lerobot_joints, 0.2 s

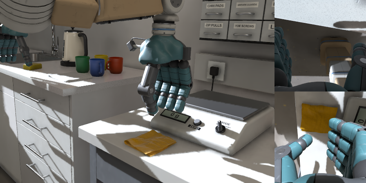R joints 31 51 58 -135 97 170, 524 -614 972, 0 -1 -100, 100 -10 0, 37, tips 0 -33 181, 43 30 184, 14 30 184, -14 30 184, -43 30 184. L joints 50 14 60 16 -108 98, 653 241 997, 0 0 -100, 0 -100 0, 156, tips 0 97 180, 43 -93 183, 14 -93 183, -14 -93 183, -43 -93 183. Torso joints 642. Camera -77 -928 1172, 81 53 -24, 55 -84 3
{"right_j1.pos": 30.6, "right_j2.pos": 51.2, "right_j3.pos": 58.1, "right_j4.pos": -134.9, "right_j5.pos": 97.3, "right_j6.pos": 169.8, "right_grip.pos": 23, "right_thumb_x.pos": 0.0, "right_thumb_y.pos": -32.9, "right_thumb_z.pos": 180.7, "right_index_x.pos": 42.7, "right_index_y.pos": 29.5, "right_index_z.pos": 183.6, "right_middle_x.pos": 14.2, "right_middle_y.pos": 29.5, "right_middle_z.pos": 183.6, "right_ring_x.pos": -14.2, "right_ring_y.pos": 29.5, "right_ring_z.pos": 183.6, "right_little_x.pos": -42.7, "right_little_y.pos": 29.5, "right_little_z.pos": 183.6, "left_j1.pos": 50.2, "left_j2.pos": 13.7, "left_j3.pos": 59.7, "left_j4.pos": 15.7, "left_j5.pos": -108.1, "left_j6.pos": 97.9, "left_grip.pos": 100, "left_thumb_x.pos": 0.0, "left_thumb_y.pos": 96.6, "left_thumb_z.pos": 180.2, "left_index_x.pos": 42.7, "left_index_y.pos": -93.4, "left_index_z.pos": 183.4, "left_middle_x.pos": 14.2, "left_middle_y.pos": -93.4, "left_middle_z.pos": 183.4, "left_ring_x.pos": -14.2, "left_ring_y.pos": -93.4, "left_ring_z.pos": 183.4, "left_little_x.pos": -42.7, "left_little_y.pos": -93.4, "left_little_z.pos": 183.4, "t1.pos": 642.2}

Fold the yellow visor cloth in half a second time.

{"right_j1.pos": 30.4, "right_j2.pos": 51.1, "right_j3.pos": 58.1, "right_j4.pos": -135.0, "right_j5.pos": 97.0, "right_j6.pos": 169.9, "right_grip.pos": 23, "right_thumb_x.pos": 0.0, "right_thumb_y.pos": -32.8, "right_thumb_z.pos": 180.7, "right_index_x.pos": 42.7, "right_index_y.pos": 29.4, "right_index_z.pos": 183.6, "right_middle_x.pos": 14.2, "right_middle_y.pos": 29.4, "right_middle_z.pos": 183.5, "right_ring_x.pos": -14.2, "right_ring_y.pos": 29.4, "right_ring_z.pos": 183.5, "right_little_x.pos": -42.7, "right_little_y.pos": 29.4, "right_little_z.pos": 183.5, "left_j1.pos": 50.2, "left_j2.pos": 13.7, "left_j3.pos": 59.8, "left_j4.pos": 15.7, "left_j5.pos": -108.2, "left_j6.pos": 97.9, "left_grip.pos": 100, "left_thumb_x.pos": 0.0, "left_thumb_y.pos": 96.6, "left_thumb_z.pos": 180.2, "left_index_x.pos": 42.7, "left_index_y.pos": -93.4, "left_index_z.pos": 183.4, "left_middle_x.pos": 14.2, "left_middle_y.pos": -93.4, "left_middle_z.pos": 183.4, "left_ring_x.pos": -14.2, "left_ring_y.pos": -93.4, "left_ring_z.pos": 183.4, "left_little_x.pos": -42.7, "left_little_y.pos": -93.4, "left_little_z.pos": 183.4, "t1.pos": 642.2}
